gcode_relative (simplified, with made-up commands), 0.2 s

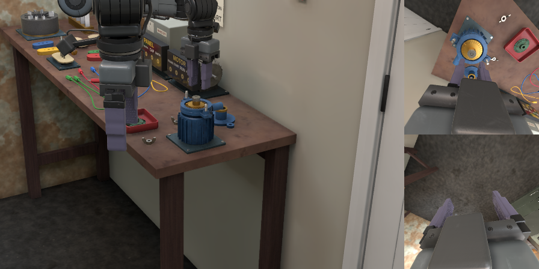R 363 -553 1175, 0 0 -100, 0 -100 0, 94. L 429 171 988, 0 -1 -100, -84 54 0, 32. Base. Camera 557 -1520 1622, -6 90 -42, 100 8 1

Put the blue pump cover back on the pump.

T2 G91 G1 X10.9 Y27.9 Z0.0 A0.2 B0.4 C23.9 S58.3
